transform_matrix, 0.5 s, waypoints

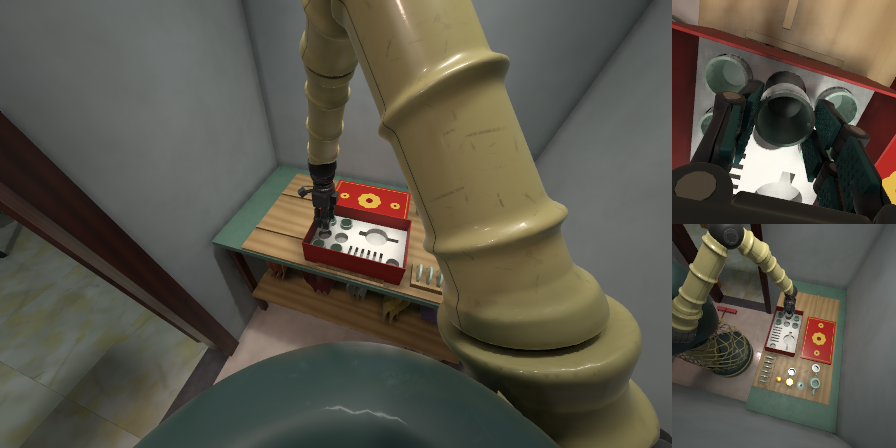R 705 -124 142, 0 0 -100, 85 -53 0, 47. Base. Head -14 47. Camera 128 -20 733, 67 -17 -73, -25 -97 0
matrix: 0.530 0.848 -0.001 0.705 0.848 -0.530 0.001 -0.124 0.000 -0.001 -1.000 0.142; gripper: 0.047
base: 0.000 0.000 0.000
head: -0.249 0.813

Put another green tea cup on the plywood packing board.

matrix: 0.530 0.848 -0.001 0.659 0.848 -0.530 0.001 -0.311 0.000 -0.001 -1.000 0.191; gripper: 0.041
head: -0.246 0.813
